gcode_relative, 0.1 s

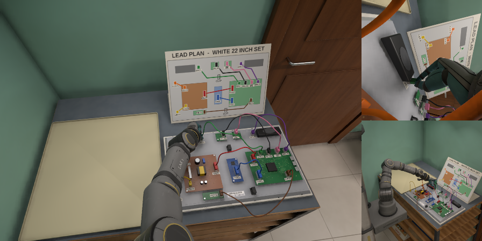R 585 40 902, 7 -54 -84, 100 1 8, 0, tips 12 33 104, 14 46 106, 5 37 61. Base. Camera 161 167 1601, 58 -7 -81, -12 -99 0

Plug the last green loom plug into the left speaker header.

G91 G1 X0.0 Y0.0 Z0.0 A0.0 B0.0 C0.0 S2.7
M100 (thumb) 0.0 -3.0 1.0
M100 (index) 0.0 4.0 0.0
